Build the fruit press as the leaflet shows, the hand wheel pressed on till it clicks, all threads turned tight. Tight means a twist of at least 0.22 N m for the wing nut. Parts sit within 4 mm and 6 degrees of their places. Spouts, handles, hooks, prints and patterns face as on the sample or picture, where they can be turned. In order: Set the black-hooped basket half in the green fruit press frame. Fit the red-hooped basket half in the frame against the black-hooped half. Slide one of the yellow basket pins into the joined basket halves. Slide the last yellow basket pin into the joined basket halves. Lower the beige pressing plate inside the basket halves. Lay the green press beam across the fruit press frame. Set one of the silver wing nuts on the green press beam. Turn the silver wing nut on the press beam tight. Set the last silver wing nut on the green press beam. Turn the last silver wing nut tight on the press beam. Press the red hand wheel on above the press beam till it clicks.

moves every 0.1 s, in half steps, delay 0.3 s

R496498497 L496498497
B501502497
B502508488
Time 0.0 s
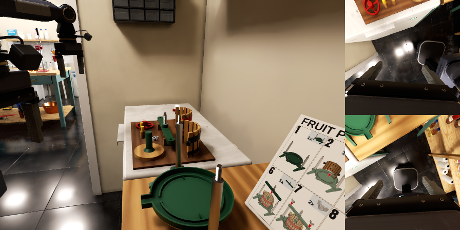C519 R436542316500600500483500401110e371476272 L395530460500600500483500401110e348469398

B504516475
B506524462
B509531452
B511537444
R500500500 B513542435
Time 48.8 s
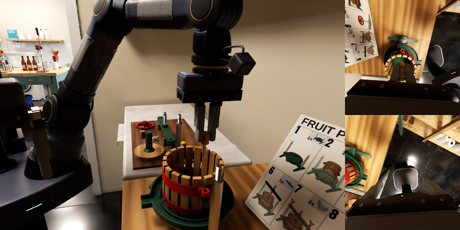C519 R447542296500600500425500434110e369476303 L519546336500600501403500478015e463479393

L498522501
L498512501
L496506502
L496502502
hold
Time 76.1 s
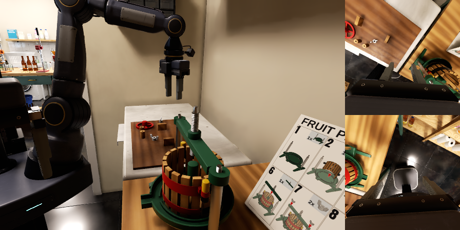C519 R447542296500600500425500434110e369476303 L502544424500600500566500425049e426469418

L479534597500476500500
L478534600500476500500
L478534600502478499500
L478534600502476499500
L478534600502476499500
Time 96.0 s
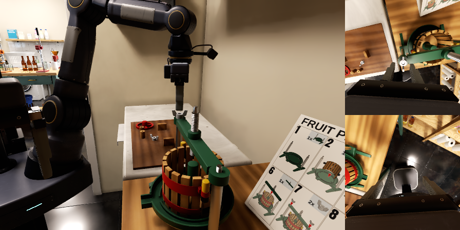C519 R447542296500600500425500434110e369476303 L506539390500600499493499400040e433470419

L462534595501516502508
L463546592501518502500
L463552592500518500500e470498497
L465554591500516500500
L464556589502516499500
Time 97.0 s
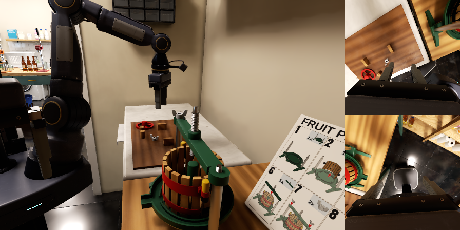C519 R447542296500600500425500434110e369476303 L489560439500600500464500407048e419470422

L473580567502518499500
L476586559502514499500
L481584547502508499500
L486574531
L494556514502502499500
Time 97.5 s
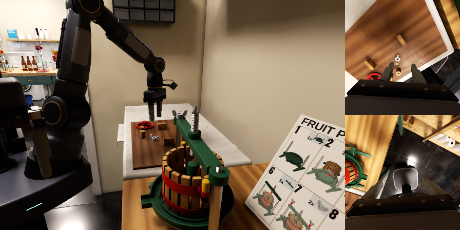C519 R447542296500600500425500434110e369476303 L482581458500600499451499413048e440471416

L496538504
L497522499
L497512499
L499506498
L498502501
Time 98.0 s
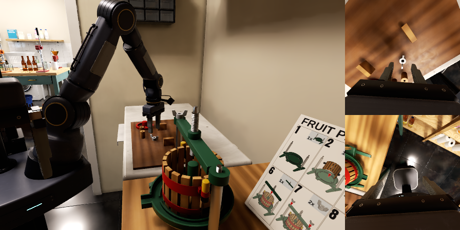C519 R447542296500600500425500434110e369476303 L480595462500600500449500414048e459479413

hold
hold
L497500499
L497514499
L496528500
L496532500
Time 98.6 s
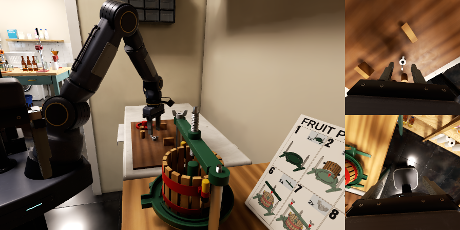C519 R447542296500600500425500434110e369476303 L480596462500600500449500414048e460479414

L496528500
L497520499
L497514499499502498460
L498508501500502500460
L498506501500500500460
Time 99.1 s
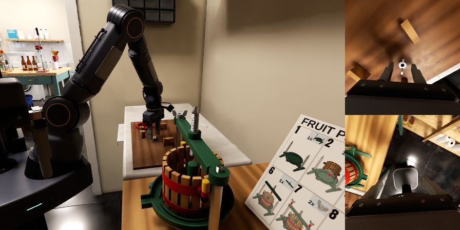C519 R447542296500600500425500434110e369476303 L480603462500600500449500414048e465483415

hold
L497498499500500500460
L497498499500500500470
hold
hold
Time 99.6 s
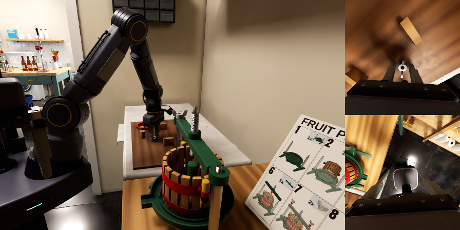C519 R447542296500600500425500434110e369476303 L480606462500600500449500414022e467485416

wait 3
L498484501
L498466501
L498440496
L500418491500498500500
L504400480500496500500
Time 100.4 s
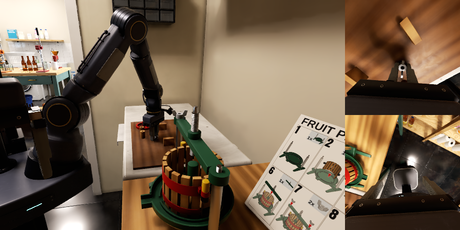C519 R447542296500600500425500434110e369476303 L480603462500600500449500414020e464483415

L506398471498496501500
L509400460498496501500
L512406452498496501500
L516408441500496500500
L517414431500496500500
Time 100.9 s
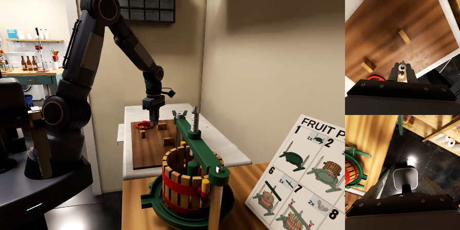C519 R447542296499600500425500434110e369476303 L481582458500600500450500413020e442471415

L522424422500496500500
L525432414500496500500
L526438407498496501500
L525446405498496501500
L526452404498496501500
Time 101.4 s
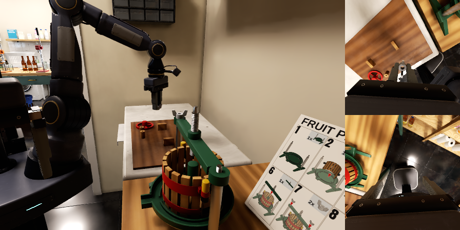C519 R447542296500600500425500434110e369476303 L487557439500600500454501411020e414471426

L527456402497496499500
L527460402499496498500
L527460402500496500500
L527460402498496501500
L526460400497496499500
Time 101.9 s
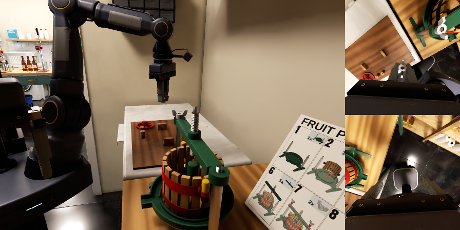C519 R447542296500600500425500434110e369476303 L494545416500600500457500410020e418471426

L526460400499496498500
L527460402500496500500
L529460401500496500500
L527462402500496500500
L526460400499496498500
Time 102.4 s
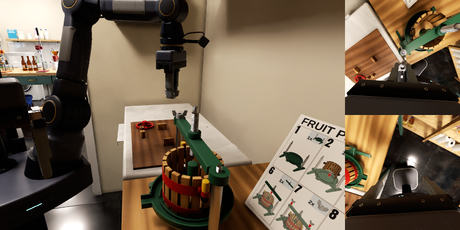C519 R447542296500600500425500434110e369476303 L502534389500600500461500408020e431470421

L526462400499496498500
L528466399500496500500
L530472398498496501500
L529482396497496499500
L528492395499496498500
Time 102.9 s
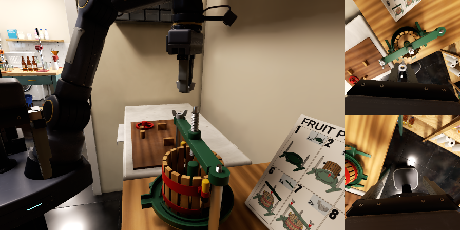C519 R447542296500600500425500434110e369476303 L510524361500600500465500406020e448472409

L526514400500496500500
L526536407500496500500
L521564429
L514582451499498498500
L505578475
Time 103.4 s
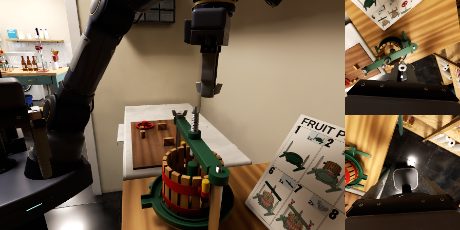C519 R447542296500600500425500434110e369476303 L519521333499600500468500405020e463481386

L500560491
L497540499
L496522502
L496512502
L498508501
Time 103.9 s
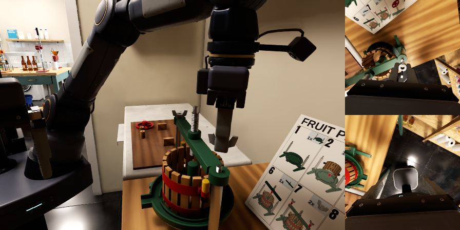C519 R447542296500600500425500434110e369476303 L522540321500600500470500405020e468486378

L498502501
hold
hold
L496500500
L498504501
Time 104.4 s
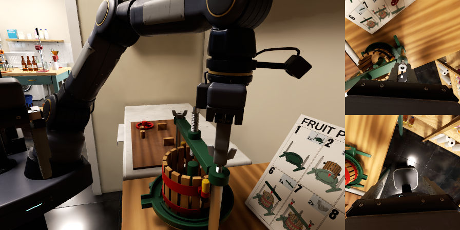C519 R447542296500600500425500434110e369476303 L522544321500600500470500405020e469486379

L498508501
L498508501
L496508502
L496508502
L497508499
L497508499
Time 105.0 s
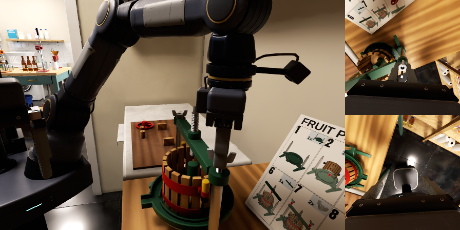C519 R447542296500600500425500434110e369476303 L522547321500600500470500405020e469486379

L498508501500518500500
L498502501499550498500
L498502501499578498500
L498502501500596500500
L498502501500604500500
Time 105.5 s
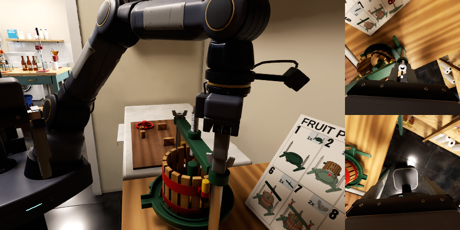C519 R447542296500600500425500434110e369476303 L522548321500600500455500411020e469486379

L498502501500606500500e517512512
L498502501500598500500
L498502501499590498500
L498502501499568498500
L498502501500534500500
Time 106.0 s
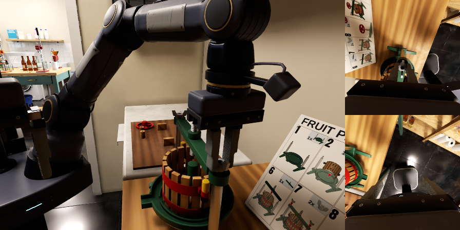C519 R447542296500600500425500434110e369476303 L522548321500600500404500474020e472488382

hold
hold
L498498501
hold
hold
hold
L498498501500500500532
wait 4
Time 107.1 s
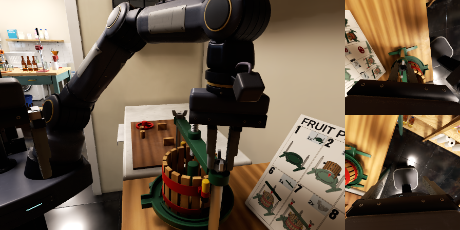C519 R447542296500600500425500434110e369476303 L522548321500600500401500513020e473489383

hold
hold
L496490500
L495478498
L479480479500490500500
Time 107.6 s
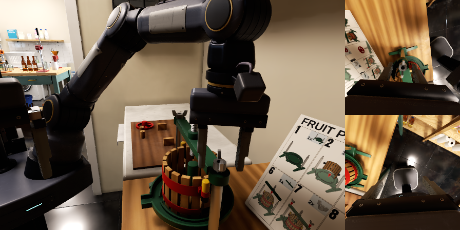C519 R447542296500600500425500434110e369476303 L522548321500600500401500512052e473489383

L460492455500474500500
L441498462502466499500
L433498491499464498500
L448498526499466498500
L471498550500466500500
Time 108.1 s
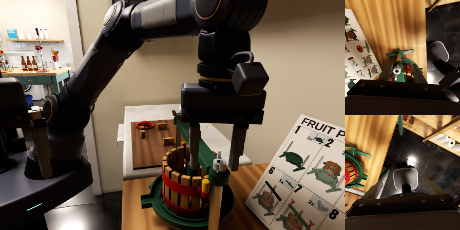C519 R447542296500600500425500434110e369476303 L517546315500600500400500500052e472488380

L509498549499464503500
L541498542501464502500
L561500510500466500500
L565500479500464500500
L544500449500464500500
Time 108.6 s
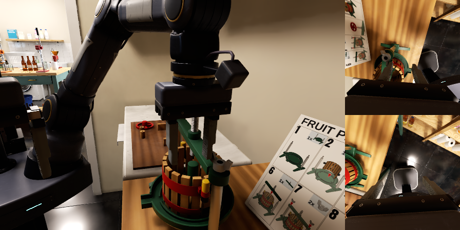C519 R447542296500600500425500434110e369476303 L511546323500600499405500467052e465482387

L515500430502464499500
L477498435501466497500
L449498456499466498500
L439496490497466499500
L447498524498466501500
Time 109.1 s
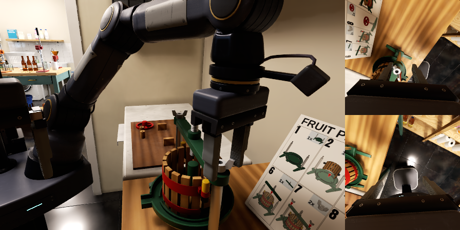C519 R447542296500600500425500434110e369476303 L522546313500600501422500438052e472490375

L477498549500466500500
L510498557500464500500
L544498543500464500500
L567500523501464502500
L567500487500464500500
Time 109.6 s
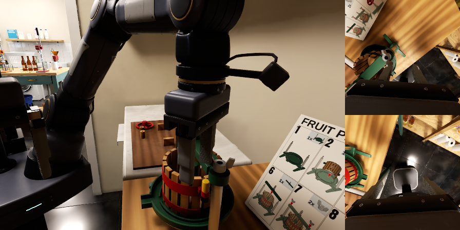C519 R447542296500600500425500434110e369476303 L513546317501600499449500414052e465483381

L554500456502466499500
L519500439502466499500
L487500437499464498500
L456498461499466498500
L440498492500466500500
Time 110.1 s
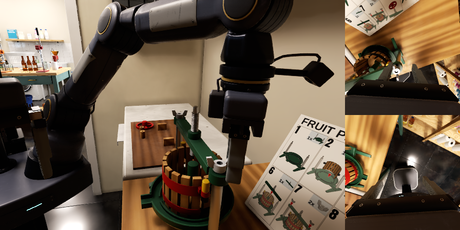C519 R447542296500600500425500434110e369476303 L527546312500600501480500402052e472493368

L452496528498466501500
L474498555497466499500
L510498564500464500500
L540498558503464501500
L563500529500464500500
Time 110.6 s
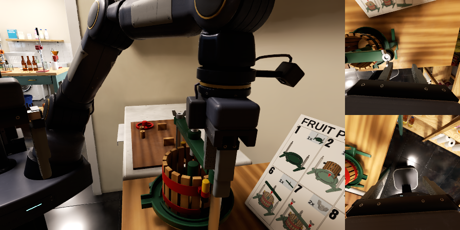C519 R447542296500600500425500434110e369476303 L517546313501600499512499401052e466485373

L572500496500466500500
L554500465502466499500
L522500445502466499500
L485498447499466498500
L457498463499464498500
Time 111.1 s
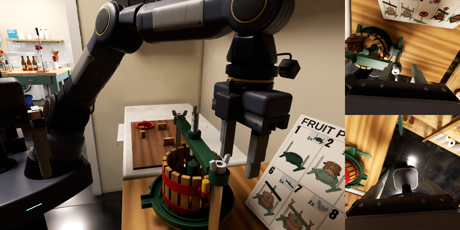C519 R447542296500600500425500434110e369476303 L532547317500600500545500411052e472494368

L442496495499464498500e472458525
L443498530500466500500
L469498560498466501500
L500498572498464501500
L535498563500464500500
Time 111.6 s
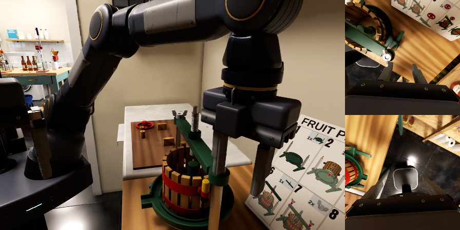C519 R447542296500600500425500434110e369476303 L523547312501600500571500430052e468489368

L557500539503466501500
L518502509503476501500
L456502484
L443504484499500498500
L472514494
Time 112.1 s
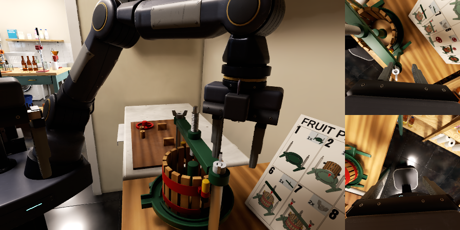C519 R447542296500600500425500434110e369476303 L529547323500600500589500454052e468487374

L496514500
hold
hold
L496498500
L496498500500500500460
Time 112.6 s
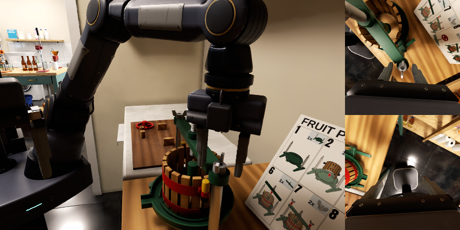C519 R447542296500600500425500434110e369476303 L522550321500600500589500454052e465484375

L498498501500500500460
L498498501500500500460
hold
L496498500500500500460
hold
L498498501500502500500
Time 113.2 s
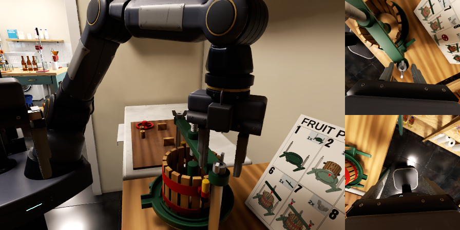C519 R447542296500600500425500434110e369476303 L522550321500600500589500454041e465484375

L498498501500530500500
L498498501500566500500
L498498501500588500500
L498498501500592500500
L498498501500590500500
